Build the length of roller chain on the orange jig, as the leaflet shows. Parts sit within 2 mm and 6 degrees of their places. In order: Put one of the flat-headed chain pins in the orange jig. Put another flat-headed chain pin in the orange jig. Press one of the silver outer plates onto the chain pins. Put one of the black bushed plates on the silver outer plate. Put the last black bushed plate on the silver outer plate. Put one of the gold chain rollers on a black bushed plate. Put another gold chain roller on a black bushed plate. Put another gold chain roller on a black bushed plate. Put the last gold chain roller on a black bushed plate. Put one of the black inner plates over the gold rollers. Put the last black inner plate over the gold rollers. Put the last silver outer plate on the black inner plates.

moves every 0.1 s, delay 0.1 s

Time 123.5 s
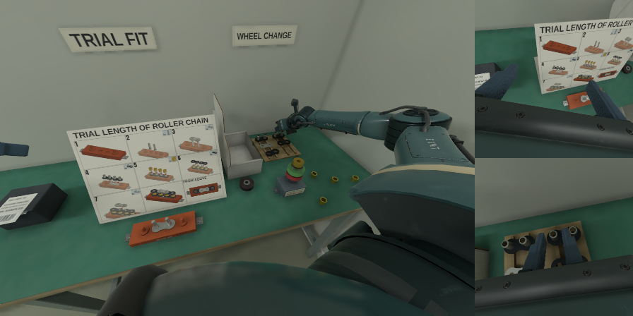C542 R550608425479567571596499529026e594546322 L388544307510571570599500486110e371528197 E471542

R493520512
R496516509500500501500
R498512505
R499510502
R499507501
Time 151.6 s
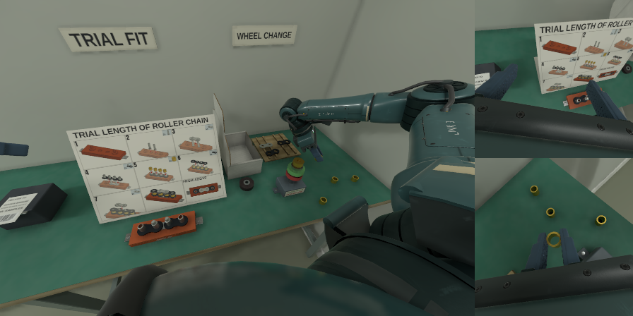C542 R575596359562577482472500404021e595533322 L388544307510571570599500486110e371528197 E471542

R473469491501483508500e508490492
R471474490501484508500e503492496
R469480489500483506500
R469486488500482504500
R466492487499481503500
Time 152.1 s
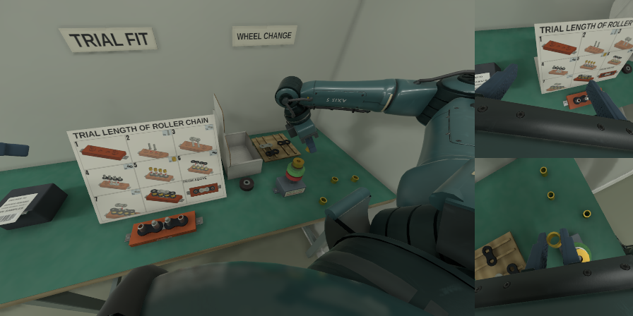C542 R560582353553584502504500400021e598529318 L388545307510571570599500486110e371529197 E471542

R464496485499481503500
R463499485499481503500
R462500485499482503500e482488511
R462500485499482502500
R462500484499481502500
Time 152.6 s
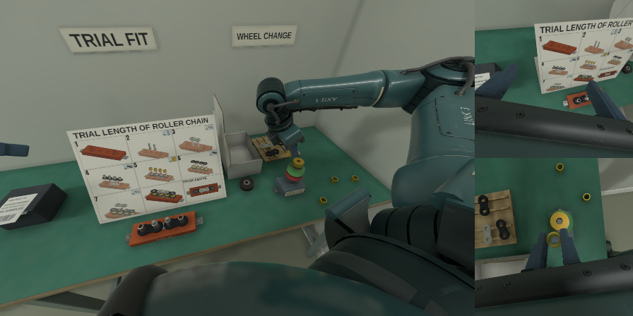C542 R541581345546587518538500408021e591525323 L388545307510571570599500486110e371529197 E471542

R461501484499481503500
R461501484499481503500
R461500484499481502500
R461500484499481502500
R461500485500481501500e467489509
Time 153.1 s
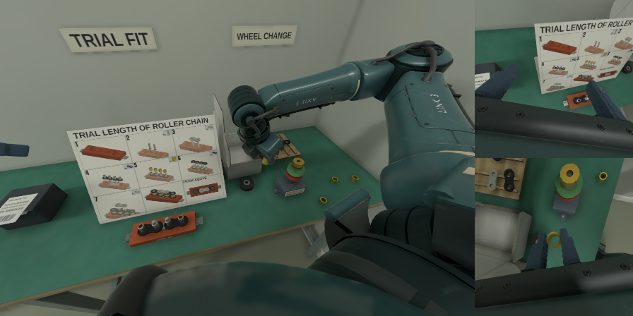C542 R520581336534589531568500427021e577520329 L388545307510571570599500486110e371529197 E471542

R462499485502482500500
R462499484502482499500
R461500484502481500500
R461500484502481500500
R461500484502481499500
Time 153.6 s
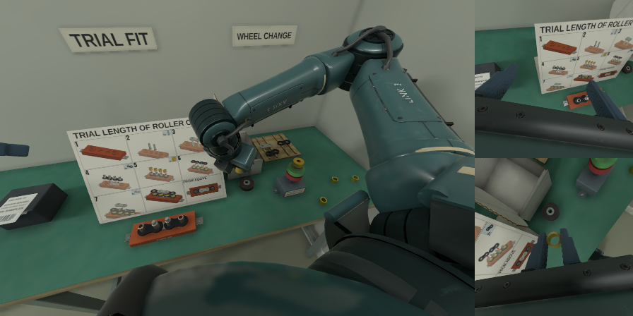C542 R500581327521588543589501454021e557516333 L388545307510571570599500486110e371529197 E471542

R461500484502481499500e461493498
R462502484502481499500
R464505485502481500500
R465509486503481500500
R466515487505482500500
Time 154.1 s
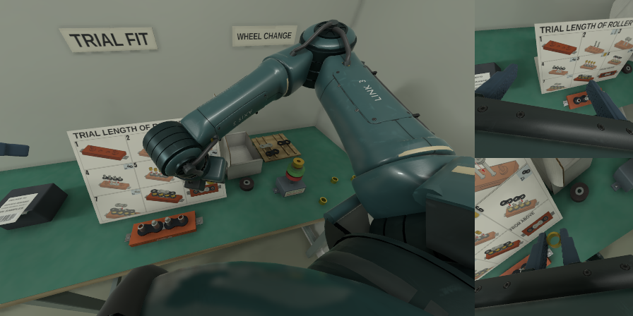C542 R480583319506585552599500488021e537514333 L388545307510571570599500486110e371529197 E471542

R467520487507483501500
R470525488508483502500
R471529489508483502500
R473532490509483501500e466516490
R474532490508483501500e469515489
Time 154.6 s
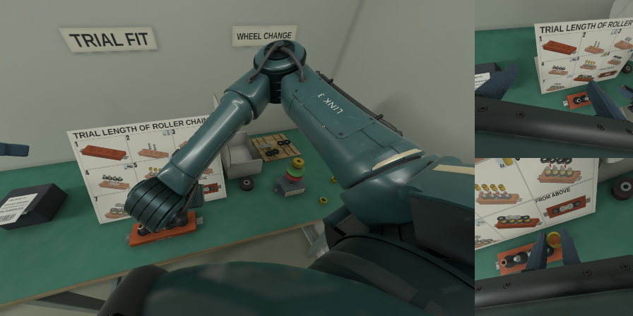C542 R462597312485576563597501523021e515521328 L388545307510571570599500486110e371529197 E471542

R479529492506487501500e475515490
R486525494504491501500
R493514497
hold
R501500500500500500500
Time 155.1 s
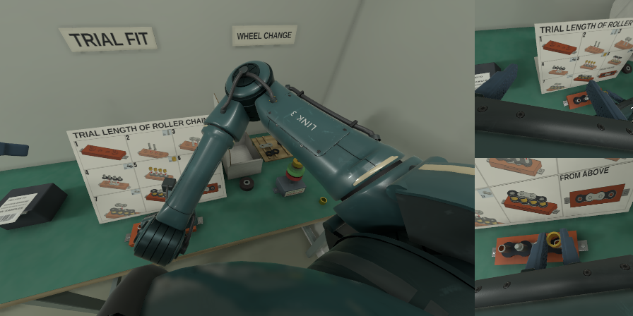C542 R455607309474572565593500537021e507527325 L388544307510571570599500486110e371528197 E471542

hold
R501501500
R501507500
R502513499
R501513499
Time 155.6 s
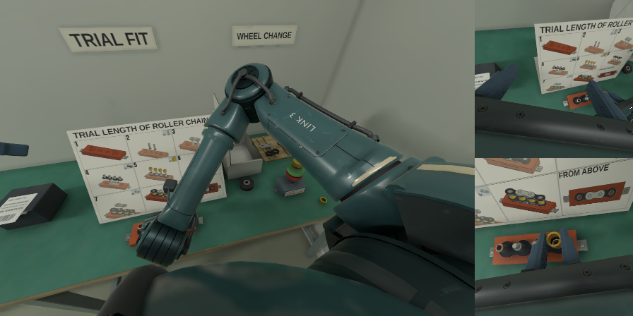C542 R456609309474572565593500537021e507528325 L388544307510571570599500486110e371528197 E471542

R500510500
R500510500
R500510500
R500512500
R500512500
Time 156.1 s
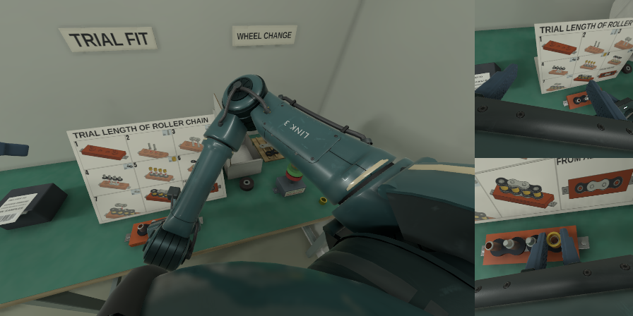C542 R456615309474572565593500537021e505532325 L388544307510571570599500486110e371528197 E471542

R500508500
hold
hold
R501501500500500500510
R501501500500500500507
hold
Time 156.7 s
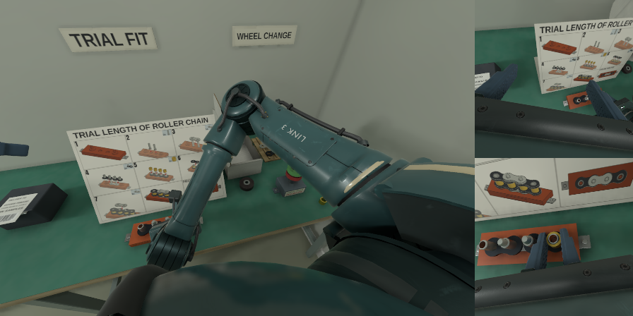C542 R456617309474572565593500537022e505535325 L388544307510571570599500486110e371528197 E471542

hold
R500492500
R499478500e504482501
R501463498499501500504e508472501
R506453494498502499500e513468503
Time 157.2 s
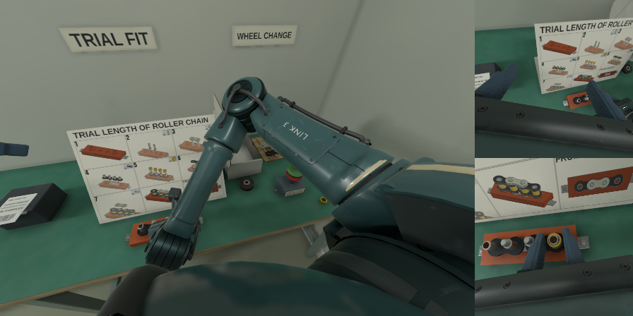C542 R456614309474572565593500537028e505532325 L388544307510571570599500486110e371528197 E471542

R510448491496504499506e516468502
R510446489496505499500e517468501
R508446489495505498500e516471498
R505446490495506498500e515471497
R507449495495507499500
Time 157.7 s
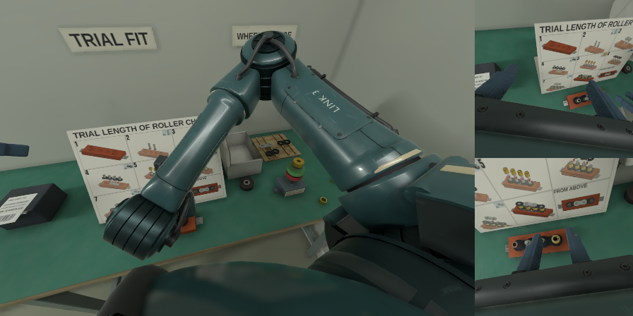C542 R460586304480576562595501530038e514515326 L388545307510571570599500486110e371528197 E471542

R513456503494509499500
R524469514494512499500
R536486525495515500500
R543497532496516500500
R544501536496515500500
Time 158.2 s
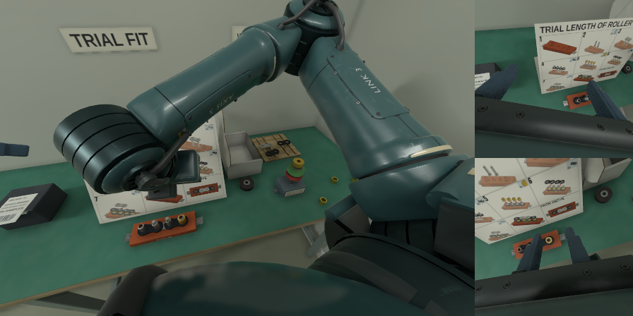C542 R470567308492582556599501512038e529507328 L388545307510571570599500486110e371529197 E471542

R542501538496514500500e555508508
R542501539496514500500e555509504
R543501537497512500500e554512500
R545501534497511499500e554513496
R547501531498510499500e554514492
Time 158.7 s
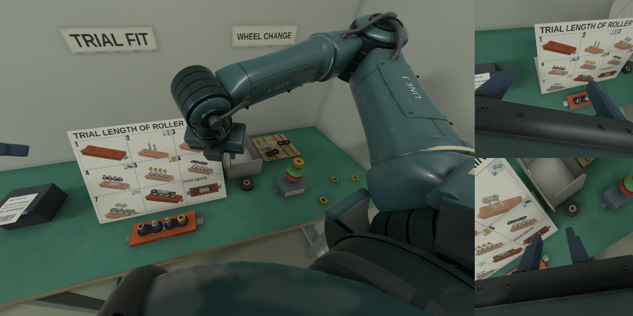C542 R493568328506586550599502486038e558512332 L388545307510571570599500486110e371529197 E471542

R549500529498510500500e554514487
R551500526498509500500
R552500524497509500500
R553501521498511500500
R554501518499514499500
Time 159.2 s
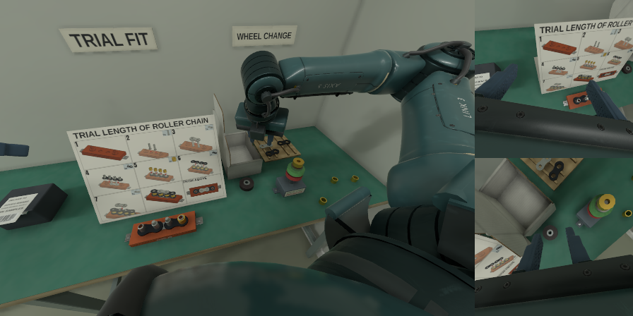C542 R519568344514589544595501469038e587521325 L388545307510571570599500486110e371529197 E471542

R555501513500515499500
R555503508501516499500
R551506503501517498500
R544510499501518497500
R537514498501518496500
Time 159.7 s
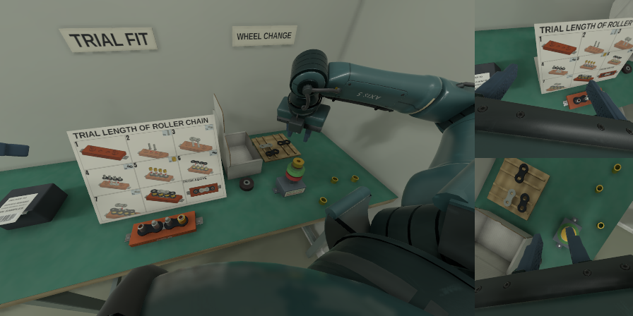C542 R547569350526589538583500444038e606532311 L388545307510571570599500486110e371529197 E471542

R535518496501519496500
R534520496501519496500
R532520496501519495500
R530520498500519495500
R529520499500519495500
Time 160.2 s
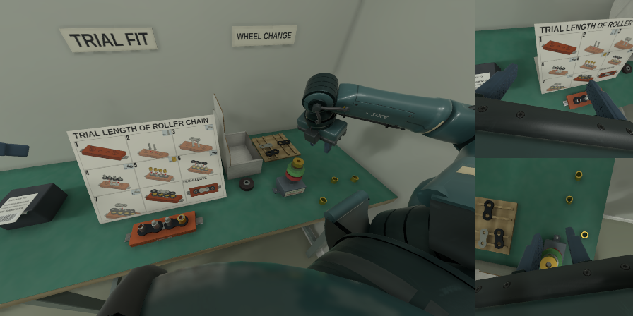C542 R566578349544586527558496419038e612538304 L388545307510571570599500486110e371529197 E471542

R529521500501519495500
R529521501501519496500
R528521502501519496500
R527520502501519496500
R526520502501519495500
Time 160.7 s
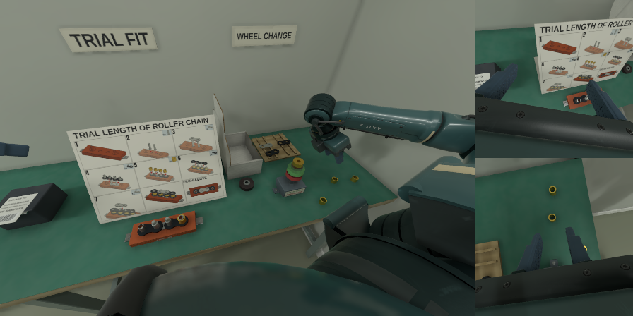C542 R582590349557582510526494404038e614540301 L388545307510571570599500486110e371529197 E471542

R526520502501518495500
R527521503501518496500
R528522505501519496500
R527522506501519496500
R525520507501518496500
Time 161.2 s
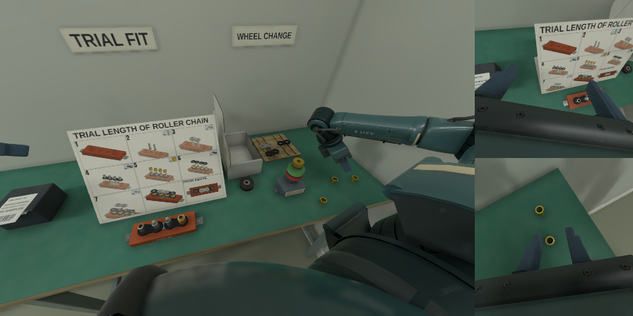C542 R596601351563577490491495401038e612540303 L388545307510571570599500486110e371529197 E471542

R524519508501518496500
R524518510501518496500e487497517 Le500501500
R522518510501517496500e485498519
R520516510502516496500e485499518
R515512507501511497500
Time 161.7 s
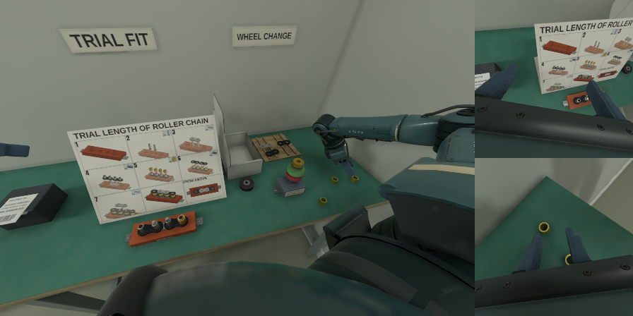C542 R609612356562572470458498409038e606540311 L388545307510571570599500486110e371529197 E471542

R506505504501505499500
R501501501
hold
hold
R508508499
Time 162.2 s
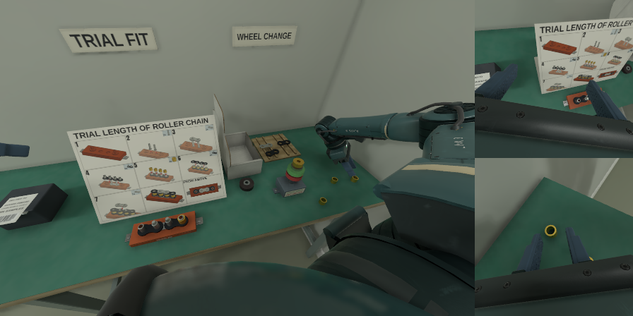C542 R613615358560571464448500414038e603540315 L388545307510571570599500486110e371529197 E471542

R516515497500499500500
R517518495
R512516495
R507514496
R503511499
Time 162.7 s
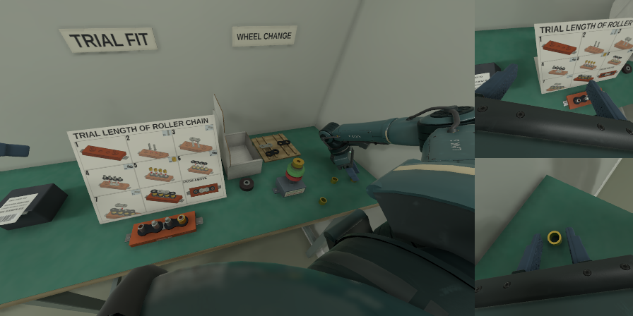C542 R619622356561571464449500414038e603542314 L388545307510571570599500486110e371529197 E471542

R501506500
R500502500
hold
R500500500500500500462
hold
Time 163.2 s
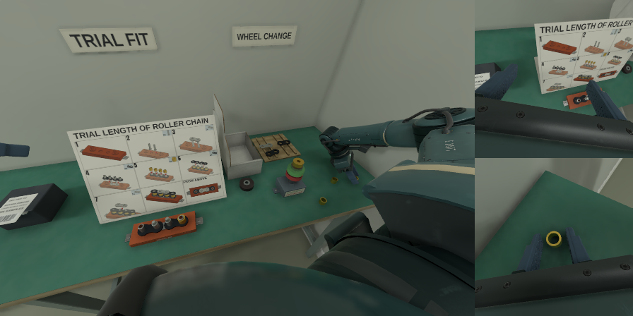C542 R620625356561571464449500414038e603543315 L388545307510571570599500486110e371529197 E471542

hold
hold
hold
hold
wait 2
R500485499
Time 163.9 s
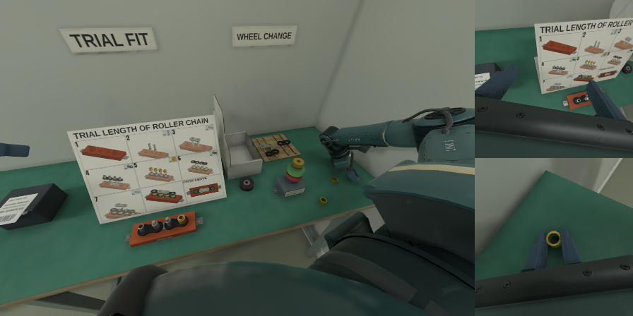C542 R620625356561571464449500414021e603543315 L388545307510571570599500486110e371529197 E471542

R499469499
R497458498
R495456497499499501500
R492463496499492502500
R489474496499485502500
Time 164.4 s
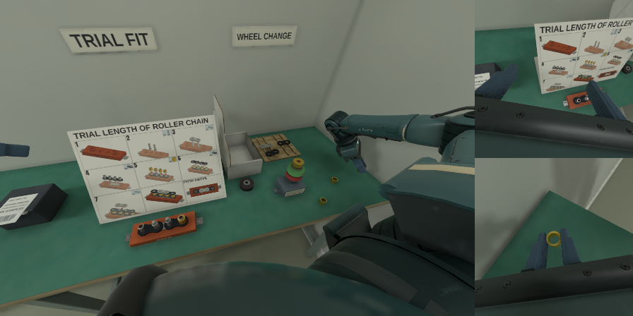C542 R618607355560572466451500413021e609540308 L388545307510571570599500486110e371529197 E471542

R486481494499482502500
R483484494498481503500
R482486494498481503500
R481486494498481503500
R481486495499480503500
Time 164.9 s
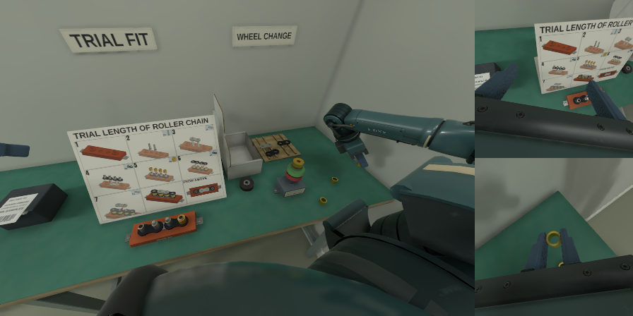C542 R609596351565575488487495401021e616542297 L388545307510571570599500486110e371529197 E471542

R481486496499480503500
R482486497499481503500
R482486498498481503500
R481486500498481504500
R481486501499481504500
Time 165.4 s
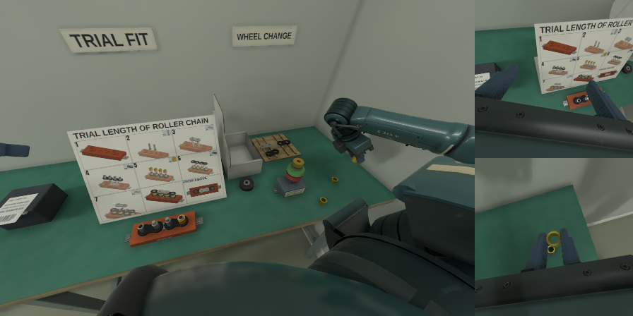C542 R600589350562578508520493402021e619543292 L388545307510571570599500486110e371529197 E471542

R481486502499481503500e503505493
R482486502499480503500e502507493
R482486503499480503500
R482486504499481503500
R481486505498481503500
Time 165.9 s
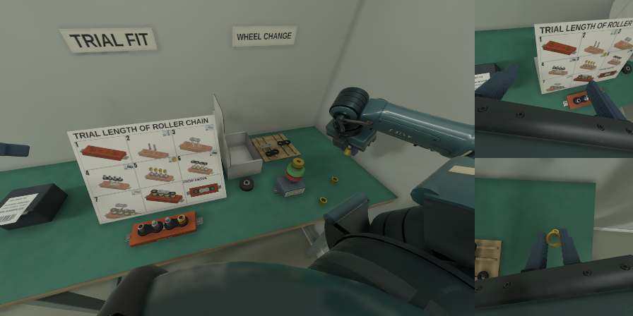C542 R590582351551581527554494416021e620545288 L388545307510571570599500486110e371529198 E471542

R481486506498481504500
R481486506499480504500
R482486505499480503500
R482486505499480503500
R481486504499481504500
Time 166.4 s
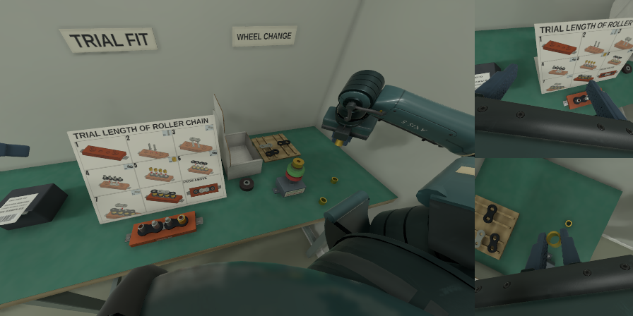C542 R580574353534585540581495441021e620545287 L388545307510571570599500486110e371529197 E471542

R481486503499481504500
R481487502499481503500
R478488503499480503500
R474491504499480503500
R468494504499480501500
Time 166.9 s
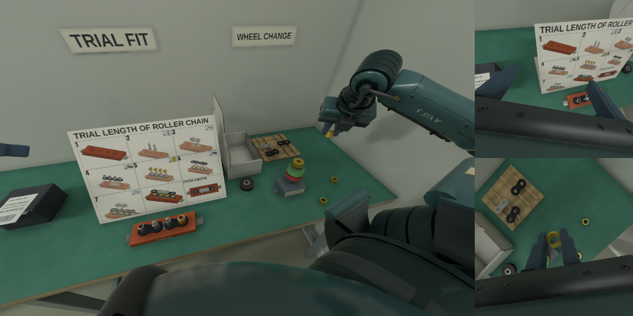C542 R569567355513587547596500474021e620545288 L388545307510571570599500486110e371529197 E471542

R463497504500480500500
R460499503500480500500
R459500502499481501500
R457500500499480501500
R455500498500480500500
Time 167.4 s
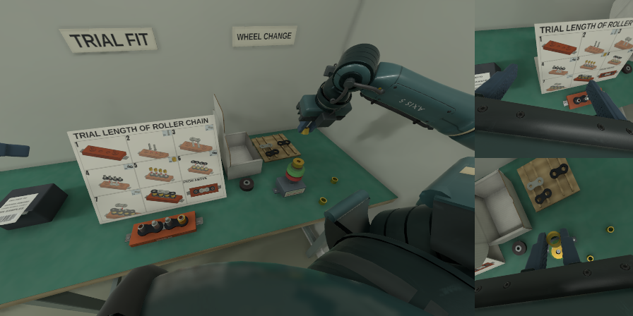C542 R549566356495588547600500510021e617540296 L388545307510571570599500486110e371529197 E471542

R454499495500480500500
R453499492499480500500
R451499489499480500500
R449500486500480501500e478485524
R447500483500481501500e475483525
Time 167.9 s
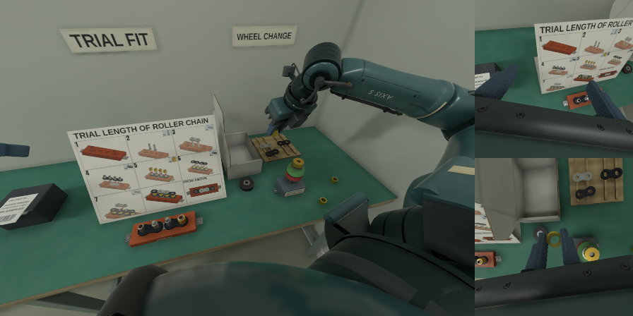C542 R523566352479589541589500545021e608534309 L388545307510571570599500486110e371529197 E471542

R446499479500482501500e471483526
R445499476500483501500e468482526
R446499474501483501500
R448499472501482501500
R449500469501482501500
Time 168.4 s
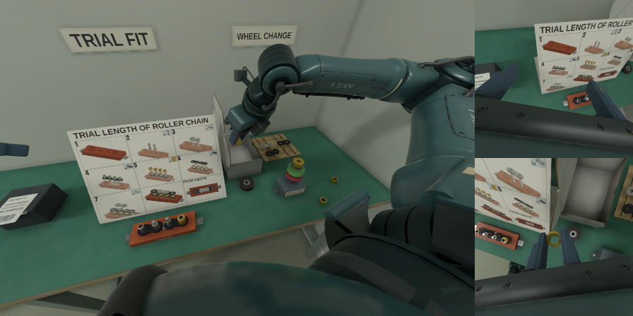C542 R495566339466588533570500572021e591525323 L388545307510571570599500486110e371529198 E471542

R452501466500482501500
R454504464500481502500e460490514
R455511465501482503500
R456519468502483505500
R458527472501484507500
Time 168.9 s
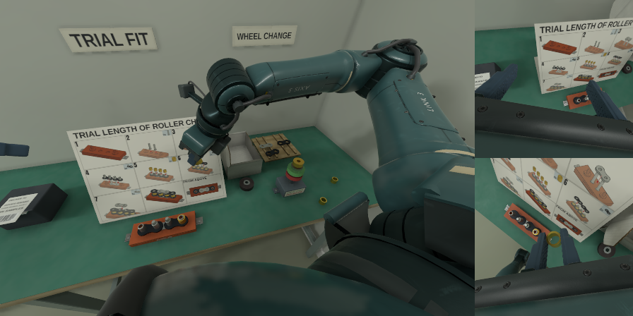C542 R470569320455587521542500591021e569520332 L388545307510571570599500486110e371529198 E471542

R459533475501485508500
R459535479501485508500e466522508
R458536481502485507500
R457537484502485507500
R458537485502485508500
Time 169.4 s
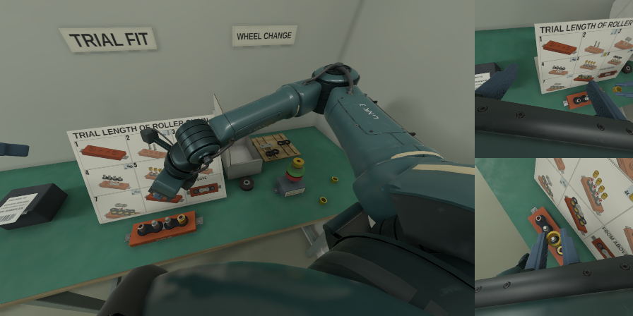C542 R448587307440580507514502599021e550530337 L388545307510571570599500486110e371529198 E471542

R459536485502485508500e469530499 Le500500500
R461536486501486508500e470528496
R469532490501489506500
R481526495501493504500
R492515499
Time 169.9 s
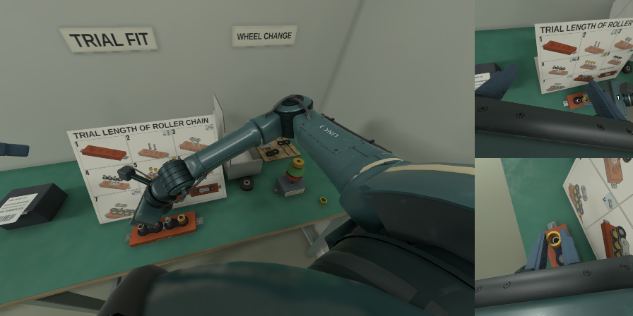C542 R428604299430571492490501599021e533545336 L388545307510571570599500486110e371529197 E471542

hold
R500500501
hold
R500501500
R501507500
R501513500
R501513500
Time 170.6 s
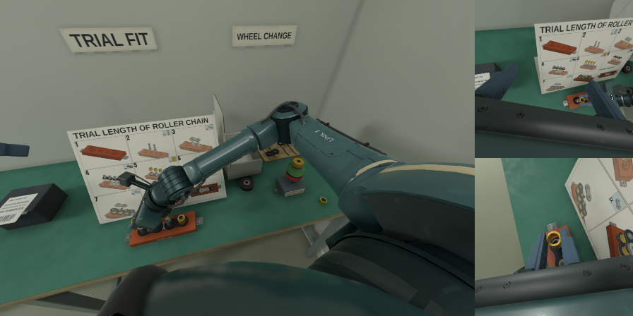C542 R427608299430571492489500599021e532549336 L388545307510571570599500486110e371529197 E471542

R500511500
R500510500
R500511500
R500512500
R501512500e498504499
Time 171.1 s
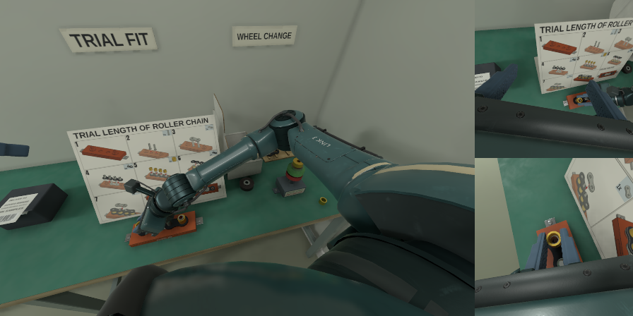C542 R427614299430571492489500599021e532554335 L388545307510571570599500486110e371529197 E471542

R501508500e497501499
Re500500500
hold
hold
R501501500500500499510
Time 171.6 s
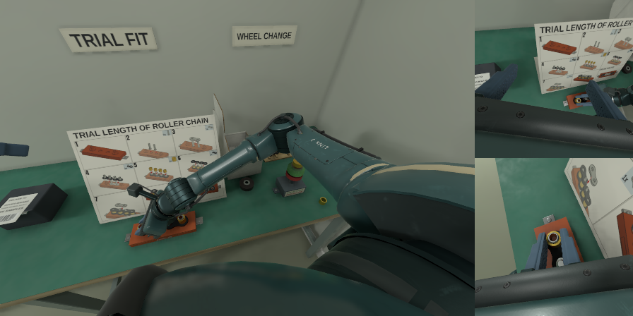C542 R427617299429570492489500599021e531555335 L388545307510571570599500486110e371529198 E471542

R501501500500500499507
hold
hold
R499492500
R499477500
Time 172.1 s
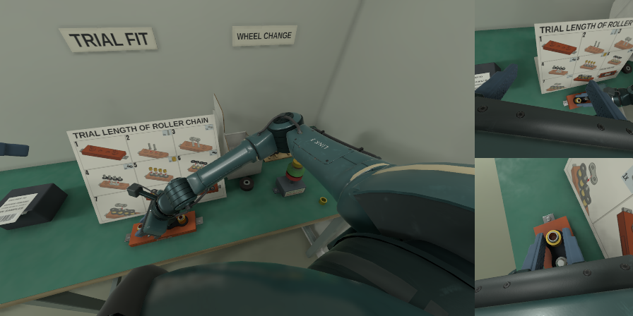C542 R427617299430571492489500599028e531554335 L388545307510571570599500486110e371529197 E471542

R509470498500501500507
R527474493500503500500
R543485491500506500506e536500505
R551494492500508500500e541506502
R552499500500509500500e546508499
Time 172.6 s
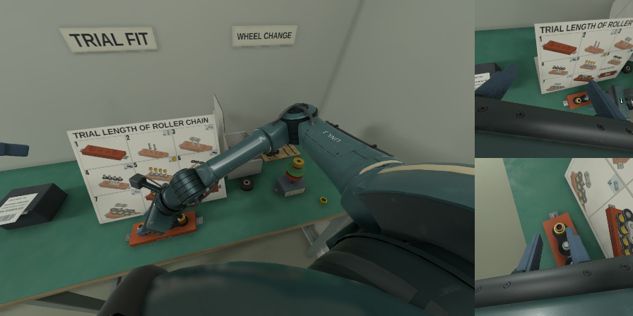C542 R437606297430571495493500600038e540550337 L388545307510571570599500486110e371529197 E471542

R551501512500510499500e552504497
R547501525500510499500e555497494
R542501536500509499500e554491490
R541501539500507500500e556485486
R544501535500506500500
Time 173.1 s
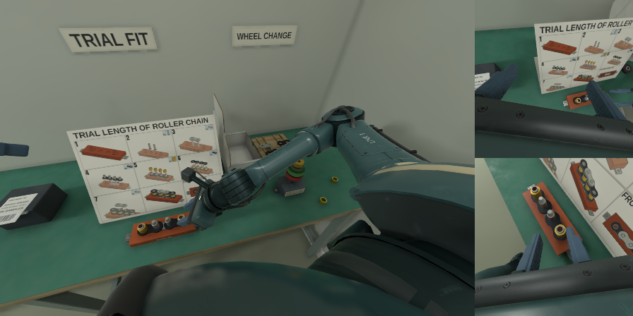C542 R463606306430571507510500599038e568550334 L388545307510571570599500486110e371529197 E471542

R548500529500505500500
R550500524500504499500
R552500521500504499500
R553500518500504500500
R554500515500504500500
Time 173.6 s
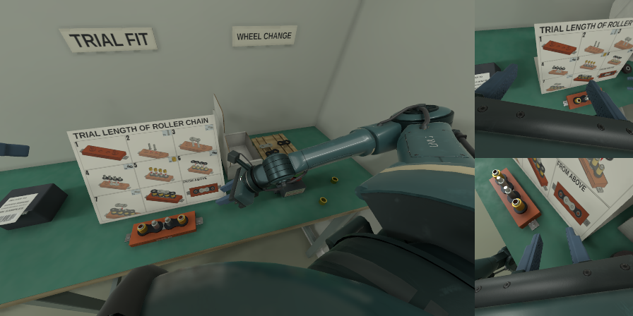C542 R488606321432572513519500598038e598544319 L388545307510571570599500486110e371529197 E471542

R555501510500504499500
R555501505500505499500e537498437
R556501500500505499500
R556500496500504500500
R557500494500504499500
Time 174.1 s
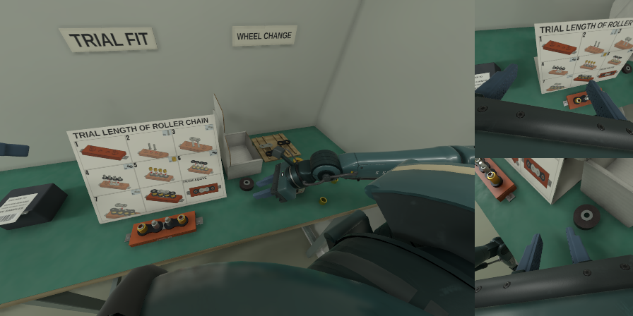C542 R517606326433572519528500596038e620542288 L388545307510571570599500486110e371529197 E471542

R556500493500505499500e511494432
R555500489500505499500e505498432
R553500485500506500500e498500431
R552501480500507500500e491496433 Le500501500
R548502479500508500500e487488444
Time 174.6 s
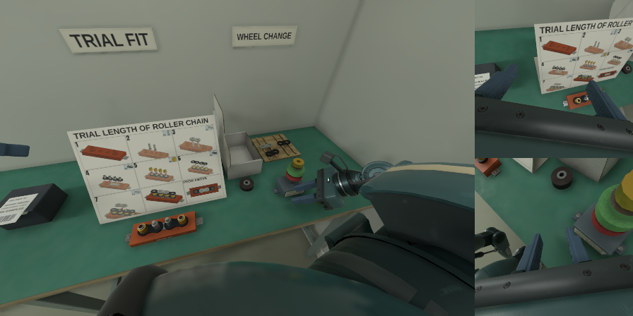C542 R546606322436572526537500593038e625539251 L388545307510571570599500486110e371529197 E471542

R543502482499509499500e487479459 Le500498499
R536504491499512499500e491474477
R528506502500516499500e495473497
R521509511500519499500e500472512
R518510516500519498500e503476521
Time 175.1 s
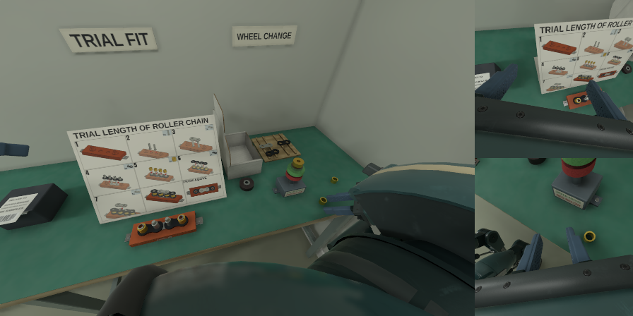C542 R568607316443573538556501583038e620529233 L388545307510571570599500486110e371528197 E471542

R516510517500519498500e504478525
R514509516500519499500e503477533
R512508514500518499500
R512507513500517499500
R509505510501512499500
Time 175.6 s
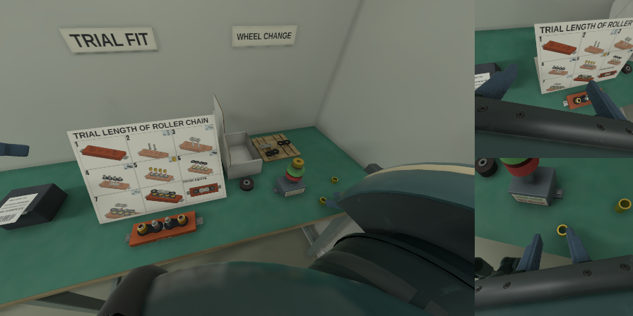C542 R576613324461574555581500558038e621516249 L388545307510571570599500486110e371528197 E471542

R504502505501506500500
R501500501
R500500499500500500500
hold
R498505502
